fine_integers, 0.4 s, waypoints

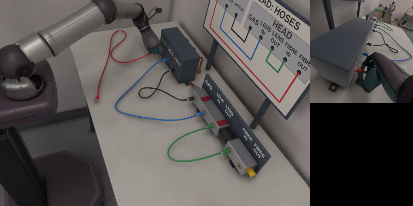R 686 256 45, 40 0 -92, 1 -100 0, 3, tips 19 33 107, 18 57 108, 6 45 63, -10 43 56, -22 42 51. Base. Camera 190 -749 874, 30 60 -74, 93 -36 9
68600,25580,4470,-30747,-119,-6408,286,1878,3328,10661,1842,5736,10763,639,4491,6270,-1002,4333,5582,-2196,4206,5108,0,0,0

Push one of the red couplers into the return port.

68152,25544,4446,-30784,-318,-6334,0,1962,4876,9803,2191,4240,9872,638,4493,6334,-1013,4358,5557,-2159,4210,5122,-33,-4,5
